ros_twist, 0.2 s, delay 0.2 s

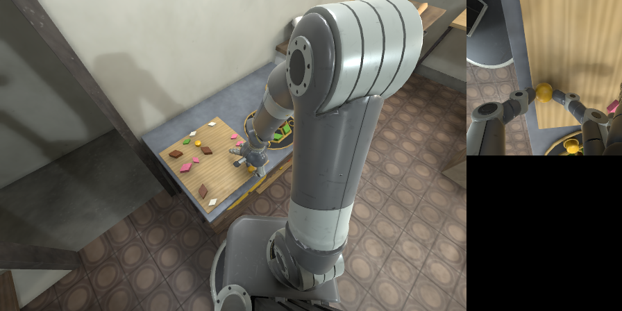R 416 107 47, 4 2 -100, 78 62 4, 26, tips 0 -26 176, 30 121 161, 0 23 178, -30 119 162. Camera 10 162 784, 53 4 -84, 7 -100 0

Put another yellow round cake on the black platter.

twist: {linear: {x: 0.130, y: -0.092, z: 0.095}, angular: {x: 0.00, y: 0.03, z: -0.06}}
gripper: {position: 0.010}
thumb: {thumb_x: 0.000, thumb_y: 0.000, thumb_z: 0.000}
index: {index_x: 0.000, index_y: -0.017, index_z: 0.010}
middle: {middle_x: 0.000, middle_y: 0.000, middle_z: 0.000}
ring: {ring_x: 0.000, ring_y: -0.002, ring_z: 0.002}
